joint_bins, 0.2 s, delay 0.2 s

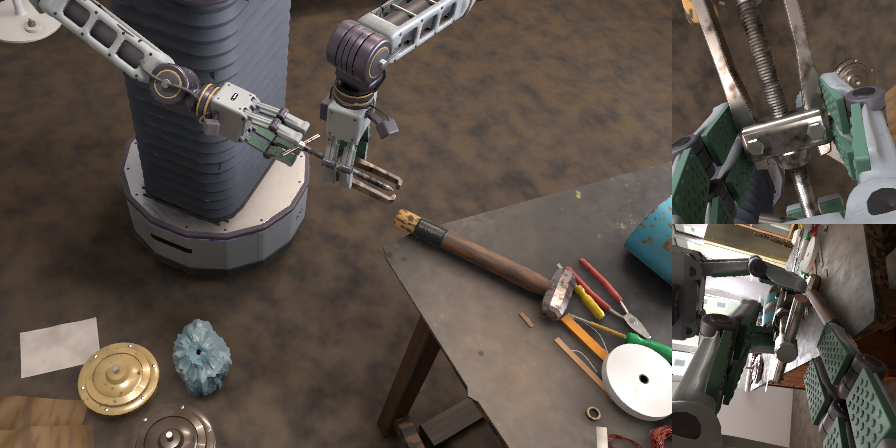R joints 85 -9 -107 72 45 12 135, 465 440 205, -1 99 -14, -3 -14 -99, 46. L joints 65 92 -61 108 90 -94 106, 463 541 197, 1 3 -100, 100 0 1, 60. Torso joints 272. Camera 1218 746 996, -61 -16 -78, -38 92 10

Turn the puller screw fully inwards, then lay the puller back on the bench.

123 132 134 131 97 126 82 105 128 128 128 128 128 128 128 114 128
